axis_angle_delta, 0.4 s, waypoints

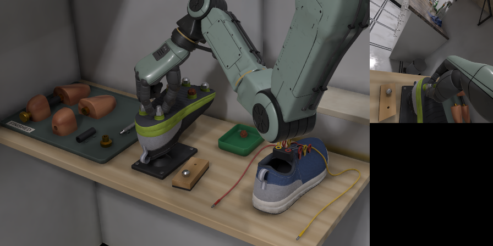R 576 -188 976, 13 -9 -99, 60 80 0, 3, tips 19 40 148, 21 72 150, 8 53 85, -13 49 75. Camera -183 850 1647, 48 -73 -49, -85 -53 -4

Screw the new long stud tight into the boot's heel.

position: 0.1 0.0 0.1; rotation: 0.08 0.05 -1.00 37.2; gripper: 0.0; thumb: 0.3 1.8 -0.6; index: 0.3 -1.8 -0.6; middle: 0.0 0.0 -0.5; ring: 0.0 0.1 -0.4
